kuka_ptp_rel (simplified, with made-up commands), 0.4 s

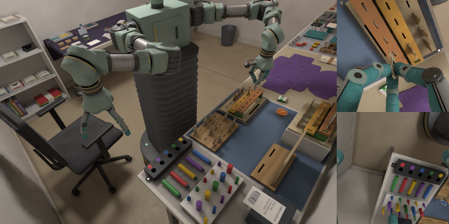R joints 93 -8 72 99 31 138 -55, 428 -454 308, 0 0 -100, 0 100 0, 142, tips 0 -82 147, 71 41 147, -71 41 147. L joints 92 57 -96 109 -120 104 -148, 453 303 168, -5 -2 -100, -97 -22 5, 0, tips 0 9 146, 5 -4 145, -6 -4 145. Torso joints 403. Base. Camera 947 -486 781, -65 34 -68, 53 84 -9

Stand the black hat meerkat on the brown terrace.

R: PTP_REL {A1 0.02, A2 -0.03, A3 -0.01, A4 0.07, A5 -0.02, A6 -0.02, A7 -0.03}
L: PTP_REL {A1 -3.38, A2 0.42, A3 -0.58, A4 -1.27, A5 -0.95, A6 -3.72, A7 0.22}
L: GRIP(2.4)
